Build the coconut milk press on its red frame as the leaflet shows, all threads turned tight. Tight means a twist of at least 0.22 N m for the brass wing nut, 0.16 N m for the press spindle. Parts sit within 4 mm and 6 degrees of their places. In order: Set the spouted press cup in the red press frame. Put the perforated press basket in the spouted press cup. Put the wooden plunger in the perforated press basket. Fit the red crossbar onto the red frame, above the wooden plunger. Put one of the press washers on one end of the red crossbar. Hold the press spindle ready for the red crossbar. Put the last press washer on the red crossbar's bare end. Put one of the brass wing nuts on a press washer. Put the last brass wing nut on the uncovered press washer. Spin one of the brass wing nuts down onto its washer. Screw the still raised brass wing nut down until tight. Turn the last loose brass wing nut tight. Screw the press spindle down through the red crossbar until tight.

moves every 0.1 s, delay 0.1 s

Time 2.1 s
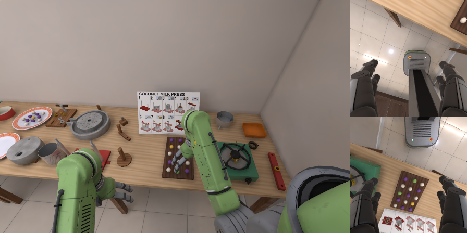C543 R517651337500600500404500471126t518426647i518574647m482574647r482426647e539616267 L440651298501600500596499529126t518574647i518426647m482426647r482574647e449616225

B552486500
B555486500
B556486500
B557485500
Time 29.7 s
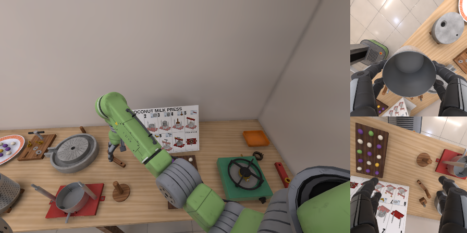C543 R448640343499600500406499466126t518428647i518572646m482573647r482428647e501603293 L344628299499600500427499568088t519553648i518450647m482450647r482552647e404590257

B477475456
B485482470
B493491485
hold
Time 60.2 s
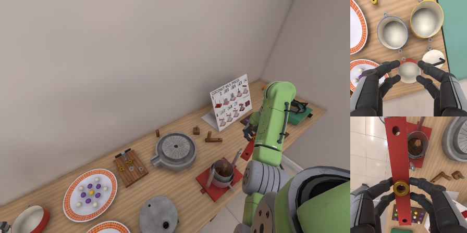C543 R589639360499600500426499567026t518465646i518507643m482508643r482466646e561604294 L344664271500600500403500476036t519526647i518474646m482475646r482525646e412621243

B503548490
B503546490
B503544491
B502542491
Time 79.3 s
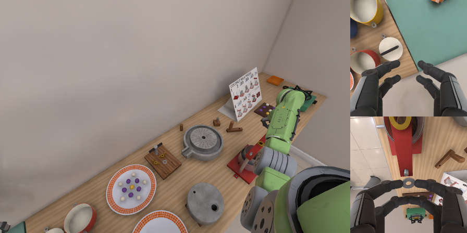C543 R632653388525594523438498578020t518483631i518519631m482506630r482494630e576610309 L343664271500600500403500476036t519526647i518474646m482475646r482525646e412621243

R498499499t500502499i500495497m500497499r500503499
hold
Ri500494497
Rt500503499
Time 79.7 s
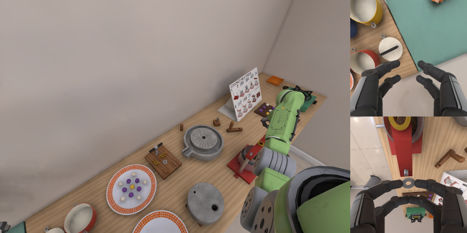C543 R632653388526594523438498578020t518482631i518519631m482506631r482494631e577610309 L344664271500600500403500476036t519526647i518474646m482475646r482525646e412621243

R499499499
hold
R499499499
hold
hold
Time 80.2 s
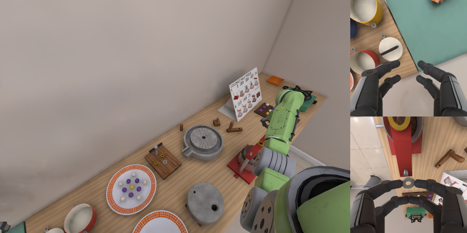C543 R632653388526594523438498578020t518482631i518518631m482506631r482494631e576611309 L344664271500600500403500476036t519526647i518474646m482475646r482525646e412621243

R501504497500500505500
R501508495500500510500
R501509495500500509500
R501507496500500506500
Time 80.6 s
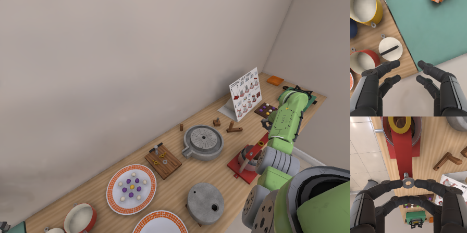C543 R632656387518596523438493578020t518482631i518518631m482506631r482494631e579609309 L344664271500600500403500476036t519526647i518474646m482475646r482525646e412621243

R500504497
hold
hold
hold
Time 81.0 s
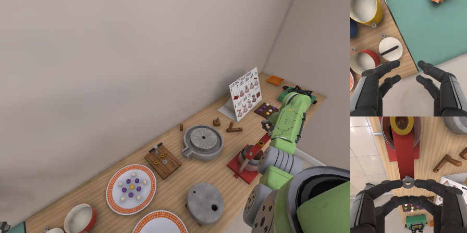C543 R632658387514596523439491578020t518482631i518518631m482506631r482494631e580609309 L343664271500600500403500476036t519526647i518474646m482475646r482525646e412621243

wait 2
R500500499
R500501498
R499503498
R499505498
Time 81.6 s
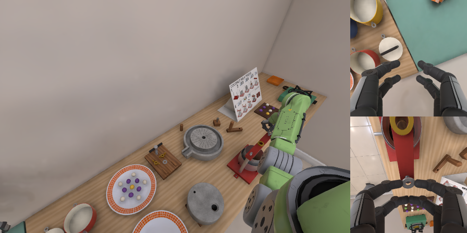C543 R632658386514596523439491578020t518482631i518518631m482506631r482494631e580609309 L344664271500600500403500476036t519526647i518474646m482475646r482525646e412621243

R499508499
R500509499
R500506498
R500501498
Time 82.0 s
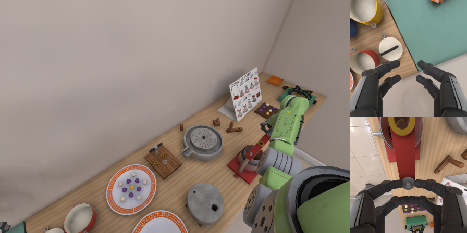C543 R632661386514596523439491579020t518482631i518518631m482506631r482494631e580611309 L344664271500600500403500476036t519526647i518474646m482475646r482525646e412621243

hold
hold
Rt500501499i500497499m500498499r500502499
Rt500501500i500499500m500499500r500501500
Rt500499500i500501500m500501500r500499500
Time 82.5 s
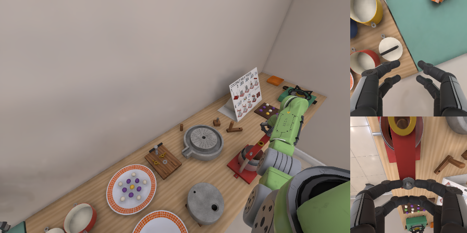C543 R632661386514596523439491578020t518483631i518519631m482506631r482494631e580611309 L344664271500600500403500476036t519526647i518474646m482475646r482525646e412621243

Rt500498501i500502500m500502500r500498500
Rt500496500i500503499m500503499r500497499
Rt500495501i500503500m500503500r500497500
R500500499t500490501i500508500m500512500r500488500
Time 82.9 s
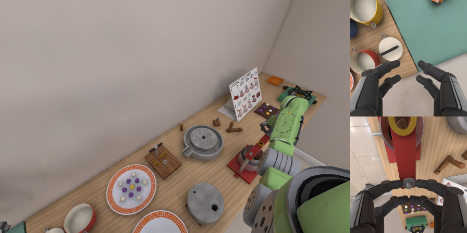C543 R632662386514596523439491578023t518482630i518520631m482508631r482492631e580611309 L344664271500600500403500476036t519526647i518474646m482475646r482525646e412621243

Rt500488502i500508500m500515500r500484500
Rt500488502i500505500m500513500r500487500
Rt500498500i500501500
Rt500505499i500497500
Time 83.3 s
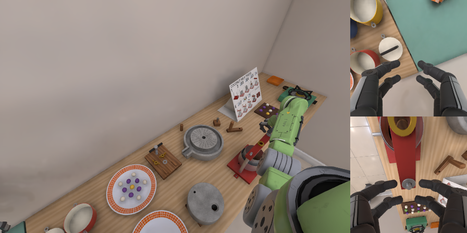C543 R632662386514596523439491579042t518470632i518528631m482521631r482478631e580611309 L344664271500600500403500476036t519526647i518474646m482475646r482525646e412621243

hold
hold
Rt500502500
hold
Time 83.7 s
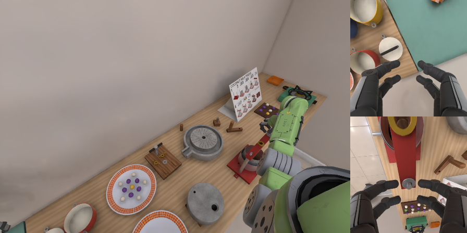C543 R632662386514596523439491578034t518475631i518525631m482524631r482476631e580611309 L344664271500600500403500476036t519526647i518474646m482475646r482525646e412621243

hold
R500485499
R500472499
R499478499
hold
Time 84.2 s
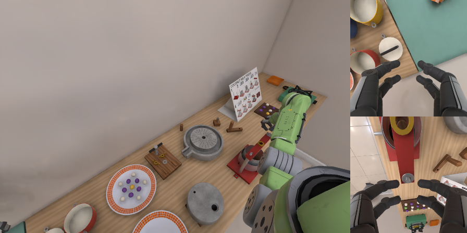C543 R632656386515596523439490578034t518476631i518525631m482524631r482476631e580609309 L343664271500600500403500476036t519526647i518474646m482475646r482525646e412621243

hold
hold
hold
Rt500494506i500505506m500506506r500494506
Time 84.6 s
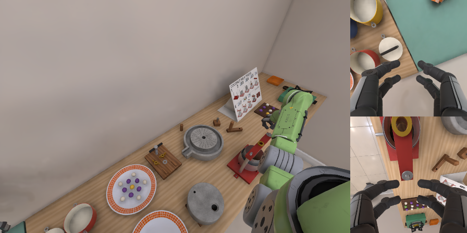C543 R632654386515596523439491578034t518476631i518525631m482524631r482476631e580608309 L344664271500600500403500476036t519526647i518474646m482475646r482525646e412621243

Rt500482513i500520514m500521514r500479514
Rt500466516i500538516m500538516r500462516
Rt500459509i500542509m500542509r500458509
Rt500470503
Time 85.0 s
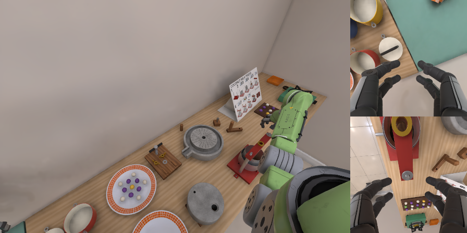C543 R632654386515596523439491578087t519450647i518553647m482553647r482448647e580608309 L344664271500600500403500476036t519526647i518474646m482475646r482525646e412621243

Rt500483499i500514499m500514499r500486499
Rt500494499
hold
R498497498500499500500t500504500i500497500m500497500r500503500
R484490495499493500500t500510500i500491500m500491500r500509500
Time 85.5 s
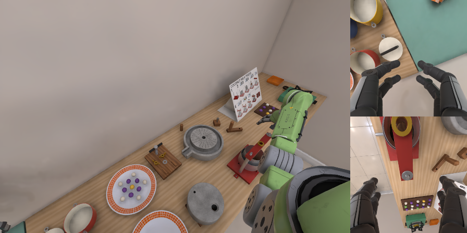C543 R632654386515596523439491578126t519426647i518574647m482574647r482426647e580608309 L344664271500600500403500476036t519526647i518474646m482475646r482525646e412621243

R467484492498486499500t500512500i500488500m500489500r500511500
R451484491497478497500t500510500i500489500m500489500r500511500
R441487491497470496500t500507500i500489500m500489500r500511500
R435494493496465496500t500505500i500489500m500489500r500511500
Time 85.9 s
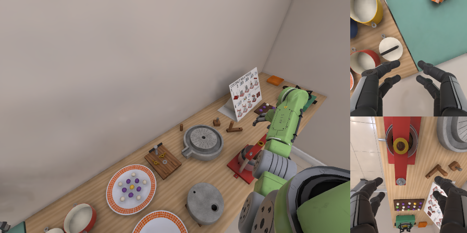C543 R619650384512597523424494565108t519438647i518562647m482562647r482438647e573611306 L343664271500600500403500476036t519526647i518474646m482475646r482525646e412621243

R434501495496463496500t500505500i500489500m500489500r500511500
R435506497497460495500t500506500i500489500m500489500r500511500
R436509497497458495500t500507500i500489500m500489500r500511500
R436512497497457495500t500508500i500489500m500489500r500511500
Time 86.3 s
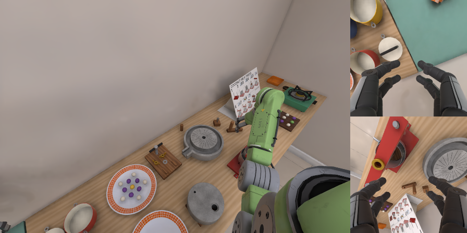C543 R591649382507597524401503516088t519445647i518549647m482549647r482451647e561615300 L344664272500600500403500476036t519526647i518474646m482475646r482525646e412621243

R436513497499456495500t500508500i500489500m500489500r500511500
R436513497500456496500t500508500i500488500m500488500r500512500
R437513497500456496500t500509500i500488500m500488500r500512500
R438513498501455495500t500508500i500487500m500488500r500513500
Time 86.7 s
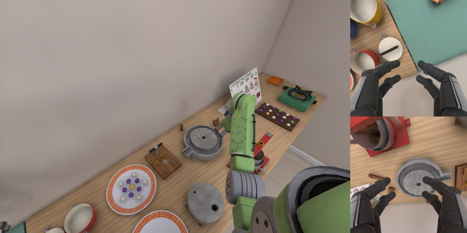C543 R563655381499597523413511452065t519455647i518536647m482536647r482464647e551619295 L344664271500600500403500476036t519526647i518474646m482475646r482525646e412621243

R438514498503455495500t500511500i500493500m500493500r500507500
R438514498504456495500t500512499i500494499m500494499r500506499
R438515497504458496500t500513500i500496500m500495500r500504500
R438515497504460496500t500503499i500494498m500494498r500506498
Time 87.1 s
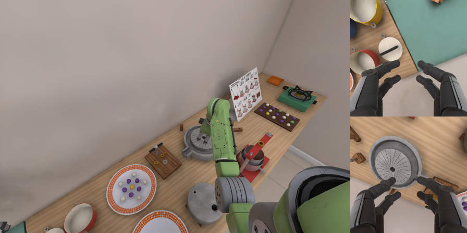C543 R535661381492597523463519409042t519468647i518525647m482526647r482475647e543621292 L344664271500600500403500476036t519526647i518474646m482475646r482525646e412621243

R438513498505461496500t500510497i500480494m500480494r500520494
R438513498506463496500t500504500i500499500m500499500r500501500
R438514498506466497500t500507498i500494498m500493498r500507498
R439514498506470497500t500500502i500509503m500509503r500491503
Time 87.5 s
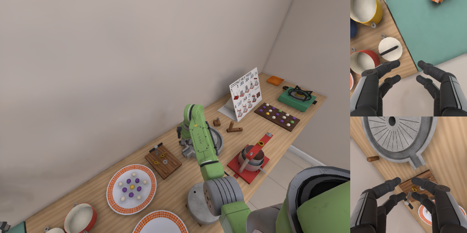C543 R507667380485596523522525406018t519478645i518513644m482513644r482487644e535622292 L344664271500600500403500476036t519526647i518474646m482475646r482525646e412621243

R440513498506473498500t500499501
R446511499505478499500r500493502
R458509499504485499500
R477505499502493500500
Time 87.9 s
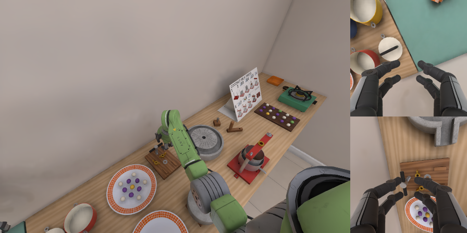C543 R481674379480595523559530425026t519478646i518520646m482521646r482479646e526622295 L344665271500600500403500476036t519526647i518474646m482475646r482525646e413621243

R494501500501498501500i500501500
hold
hold
hold
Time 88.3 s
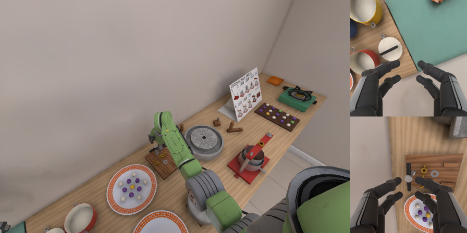C543 R475675379479595523564531429028t519478646i518522647m482521647r482478647e523622296 L344665271500600500403500476036t519526647i518474646m482475646r482525646e413621243

R501499499
R500505501
R498515503
R497522505
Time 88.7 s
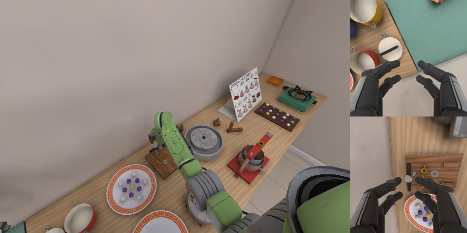C543 R474676380479595523564531429028t519478647i518522647m482521647r482478647e523622296 L344665271500600500403500476036t519526647i518474646m482475646r482525646e413621243

R496524505500500500500
R497522504
R497518504
R498512502
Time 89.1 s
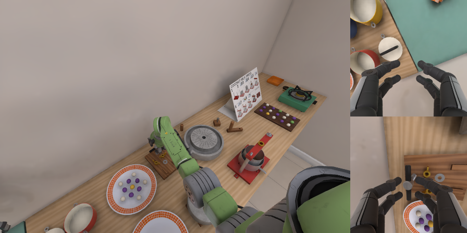C543 R473686382479595522564531429028t519478647i518522647m482521647r482478647e521623299 L344665271500600500403500476036t519526647i518474646m482475646r482525646e413621243

hold
hold
hold
Rt500505500i500495500m500495500r500505500
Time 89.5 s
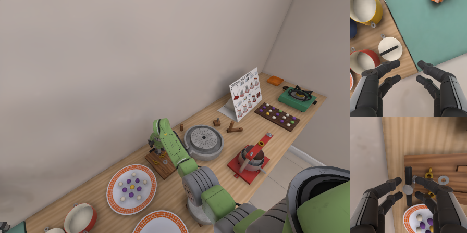C543 R472689383479595523564531429028t519478647i518522647m482521647r482478647e521624300 L344665271500600500403500476036t519526647i518474646m482475646r482525646e413621243

hold
Rt500505500i500495500m500495500r500505500
Rt500505500i500495500m500495500r500505500
Rt500505500i500495500m500495500r500505500
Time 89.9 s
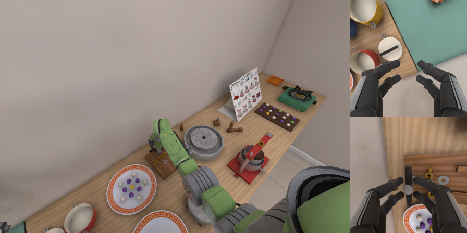C543 R472689383479595523564531429019t519483646i518518647m482517647r482483647e521624300 L344665271500600500403500476036t519526647i518474646m482475646r482525646e413621243

Rt500505500i500495500m500495500r500505500
Rt500505500i500495500m500495500r500505500
Rt500505498i500492497m500492497r500508497
Rt500515492i500477488m500477488r500523488
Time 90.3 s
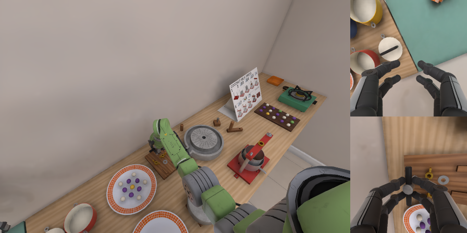C543 R472689383479595523564531429011t519487647i518514647m482514647r482486647e521624300 L344665271500600500403500476036t519526647i518474646m482475646r482525646e413621243

Rt500525485i500464477m500464477r500536477
Rt500527483i500462474m500462474r500538474
Rt500526484i500462475r500537475
Rr500537476
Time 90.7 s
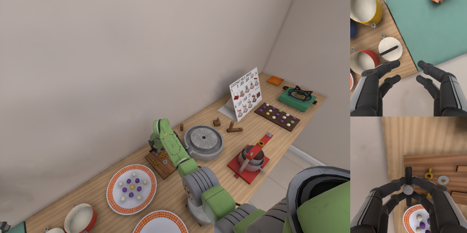C543 R472689382479595523564531429007t519489646i518512646m482512646r482488646e521624300 L344665271500600500403500476036t519526647i518474646m482475646r482525646e413621243

Rt500525485
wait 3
R502498500
hold
hold
R502498499
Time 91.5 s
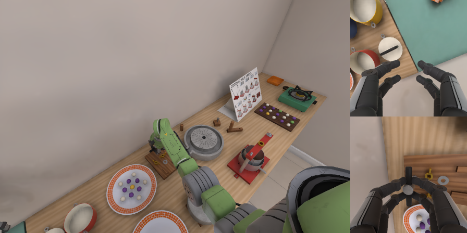C543 R472689383479595523564531429007t519489645i518512646m482512646r482489646e521624300 L344665271500600500403500476036t519526647i518474646m482475646r482525646e413621243

hold
Lm500499501r500501501
Lt500507502i500493502m500492502r500508502
Lt500521504i500478504m500477504r500523504
Lt500536502i500462502m500464502r500536502
Lt500539498i500463499m500462499r500538499
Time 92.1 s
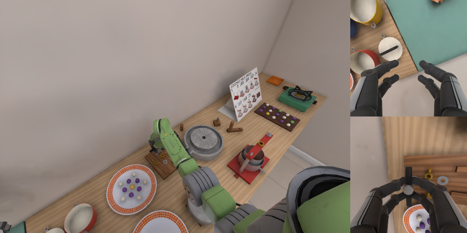C543 R472689383479595523564531429007t519489645i518512646m482512646r482489646e521624300 L344665271500600500403500476051t519534649i518467648m482466649r482534649e413621243

Li500472496m500472496r500528496
Lt500513497i500485497
Lt500505498
Lt500502499
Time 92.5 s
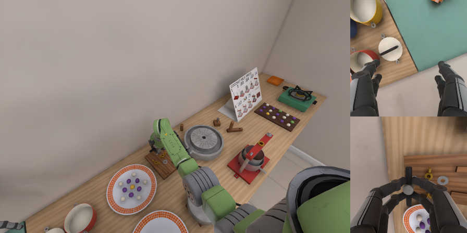C543 R472689383479595523564531429007t519489645i518512646m482512646r482489646e521624300 L344665271500600500403500476126t519572647i518428647m482428647r482572647e413621243

hold
R501497499 L503499499500501500500t500494500i500503500m500502500r500498500
R501490499 L509500500500506499500t500487500i500509500m500508500r500492500
R502480499 L515501501500512498500t500488500i500511500m500512500r500488500
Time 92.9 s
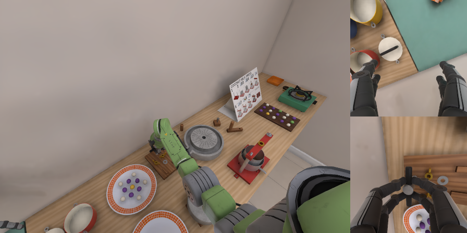C543 R472689383479595523564531429007t519489645i518512646m482512646r482489646e521624300 L344665271501600500403500476126t519573647i518427647m482427647r482573647e413621242

R505468500500502500500 L521502502501520496500t500490500i500511500m500511500r500489500
R511458500500503500500 L525503502501527494500t500494500i500511500m500511500r500490500
R523455500500505500500 L525503502502530494500t500495500i500511500m500511500r500489500
R536455500500507500500 L523503502503530494500t500496500i500511500m500511500r500489500
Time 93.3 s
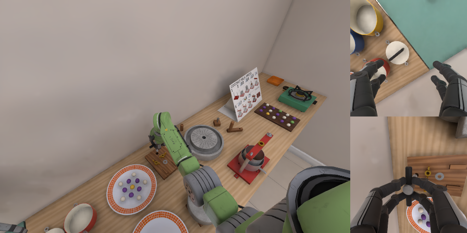C543 R474677383480595523562531428007t519489645i518512646m482512646r482489646e522621299 L352666272506600500400506505102t519559647i518440647m482441647r482560647e417620242

R544457500499509499500 L521503502503530494500t500495500i500511500m500511500r500489500
R547459501499510499500 L520503502504531494500t500493500i500511497m500511496r500489497
R546460501499510500500 L519503502505530494500t500492500i500511493m500511492r500489493
R546459501500510500500 L519502502505530494500t500492500i500512487m500512486r500488487
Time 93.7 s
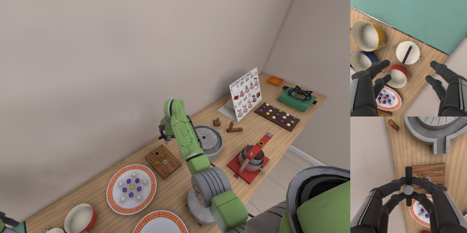C543 R491658383483595526553531421007t519489645i518512646m482512646r482489646e528618297 L361668274514599500414513549082t519552647i518454647m482455646r482546647e421617241

R546459501500510499500 L520502502506530494500t500492496i500512486m500511487r500489486
R547459501500510499500 L520503501506530494500t500491492i500510490m500511491r500490490
R547460500500509500500 L520503501507529494500t500491489i500510495m500510496r500490495
R546462500499508500500 L521503502508529494500t500489487i500502499m500503499r500497499
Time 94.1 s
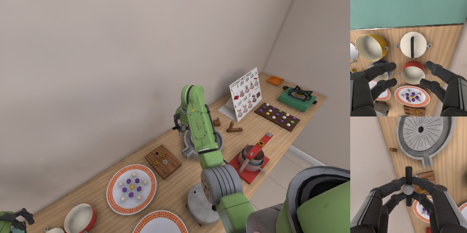C543 R510641384487595528540531414007t519489645i518512646m482512646r482489646e534612297 L370669275523597500446513583055t519541643i518470632m482470632r482531632e424614240

R539467500499506499500 L523504502508529494500t500490491i500505500m500504500r500495500e507498499
R530474501500504499500e505488504 L524504502508528494500t500492495i500503500e508502499
R517486500 L522503502507522495500t500494499e508504498
L518503502506515496500t500499502i500501500r500499500e507503498
